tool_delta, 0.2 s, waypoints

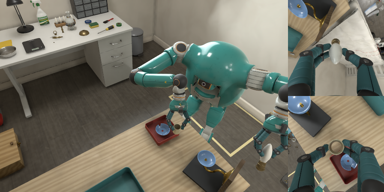R 180 817 586, 0 87 -50, -100 0 -1, 32, tips 0 -25 145, 12 23 147, -12 24 146. L 470 666 363, -16 87 -47, 97 6 -22, 25, tips 0 22 146, 12 -20 147, -12 -20 146. Base. Camera 968, 1 71 70, 100 -1 0

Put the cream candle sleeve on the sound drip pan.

R575443520507501487486t500509498i500494499m500493498 L500500500500501500485t500484494i500513495m500513495 B500500500
